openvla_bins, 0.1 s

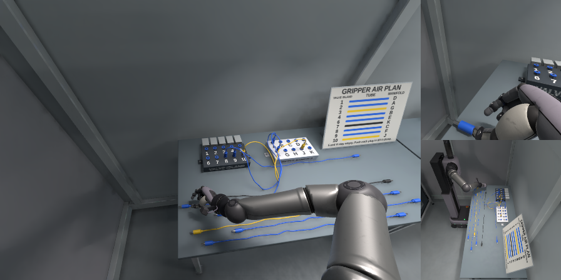R -64 234 651, -70 55 45, -11 -71 69, 11, tips 13 23 104, 13 56 106, 5 37 62, -8 34 55. Base. Camera 677, 0 -70 -72

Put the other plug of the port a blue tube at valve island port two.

125 132 132 128 128 128 35 128 128 128 128 128 128 128 128 128 128 128 128 128 128 128
